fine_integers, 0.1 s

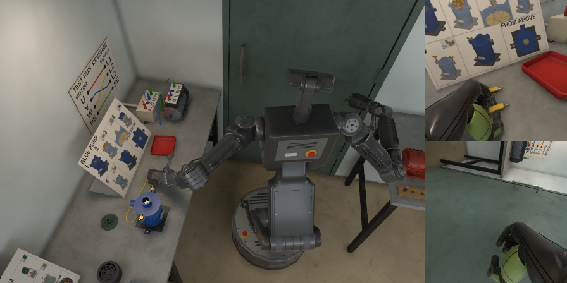R 359 -423 966, 82 -31 -47, 35 94 0, 8, tips 17 31 106, 18 64 108, 7 43 74, -10 41 66, -22 39 59. L 58 647 794, 40 -11 -91, -27 -96 0, 0, tips 19 -36 104, 19 -60 106, 6 -43 66, -10 -40 59, -21 -40 53. Base. Camera -823 371 2220, 61 -1 -80, -5 -100 -3
35914,-42330,96582,3643,20406,-2222,775,1686,3059,10596,1763,6362,10781,661,4306,7372,-999,4073,6554,-2163,3866,5949,5833,64724,79423,29861,-4050,6435,39,1876,-3609,10437,1901,-5954,10574,625,-4342,6575,-964,-4002,5870,-2107,-3955,5319,0,0,0

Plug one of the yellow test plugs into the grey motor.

35923,-42313,96599,3644,20407,-2218,802,1696,3097,10589,1742,6349,10778,657,4335,7344,-1001,4069,6467,-2138,3864,5959,5878,64649,79182,29836,-4042,6441,0,2045,-5297,9442,2242,-4255,9672,625,-4442,6375,-972,-4086,5734,-2098,-4053,5185,-4,-8,0
